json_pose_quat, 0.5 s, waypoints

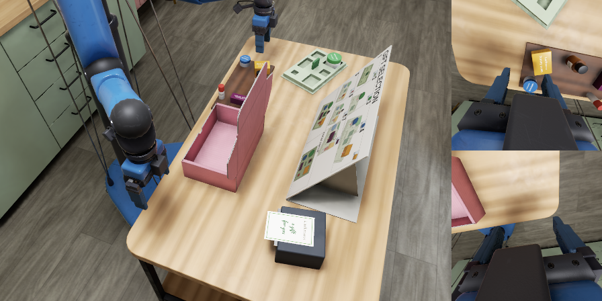R 342 -450 166, 0 0 -100, 0 -100 0, 94. L 383 263 101, 4 0 -100, 0 -100 0, 61. Base. Camera 694 -829 880, -25 58 -77, 93 37 -2
{"right": {"position": [0.342, -0.450, 0.166], "rotation": [0.001, 1.000, 0.000, 0.001], "gripper": 0.094}, "left": {"position": [0.383, 0.263, 0.101], "rotation": [0.002, -1.000, -0.001, -0.020], "gripper": 0.061}, "base": [0.000, 0.000, 0.000]}

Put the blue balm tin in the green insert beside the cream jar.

{"left": {"position": [0.325, 0.242, 0.088], "rotation": [0.001, -1.000, -0.002, -0.001]}}
